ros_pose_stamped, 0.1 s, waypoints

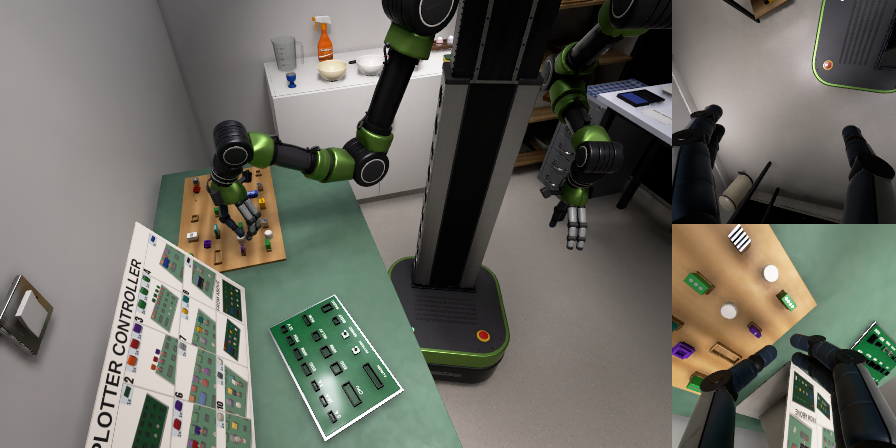R 342 -604 945, 19 23 -95, 22 94 27, 15, tips 0 -16 145, 12 15 147, -12 15 147. L 163 220 834, 37 0 -93, -93 0 -37, 126, tips 0 75 145, 12 -74 147, -12 -74 147. Base. Camera 970 -267 1594, -71 -12 -69, -13 99 -4
right_pose: {position: {x: 0.3424, y: -0.6037, z: 0.9451}, orientation: {x: 0.121, y: 0.981, z: 0.128, w: 0.079}}
right_gripper: {position: 0.0146}
right_thumb: {thumb_x: 0.0000, thumb_y: -0.0164, thumb_z: 0.1454}
right_index: {index_x: 0.0115, index_y: 0.0153, index_z: 0.1467}
right_middle: {middle_x: -0.0115, middle_y: 0.0153, middle_z: 0.1467}
left_pose: {position: {x: 0.1631, y: 0.2199, z: 0.8340}, orientation: {x: -0.694, y: 0.695, z: -0.132, w: 0.132}}
left_gripper: {position: 0.1261}
left_thumb: {thumb_x: 0.0000, thumb_y: 0.0752, thumb_z: 0.1454}
left_index: {index_x: 0.0115, index_y: -0.0741, index_z: 0.1465}
left_middle: {middle_x: -0.0115, middle_y: -0.0741, middle_z: 0.1465}
base: {forward: 0.0000, left: 0.0000, turn_left: 0.000}

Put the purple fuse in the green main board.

right_pose: {position: {x: 0.3397, y: -0.6303, z: 0.9325}, orientation: {x: 0.151, y: 0.978, z: 0.118, w: 0.084}}
right_gripper: {position: 0.0150}
right_thumb: {thumb_x: 0.0000, thumb_y: -0.0166, thumb_z: 0.1455}
right_index: {index_x: 0.0115, index_y: 0.0156, index_z: 0.1468}
right_middle: {middle_x: -0.0115, middle_y: 0.0156, middle_z: 0.1468}
left_pose: {position: {x: 0.1634, y: 0.2211, z: 0.8343}, orientation: {x: -0.694, y: 0.695, z: -0.132, w: 0.132}}
base: {forward: 0.0001, left: -0.0001, turn_left: 0.001}
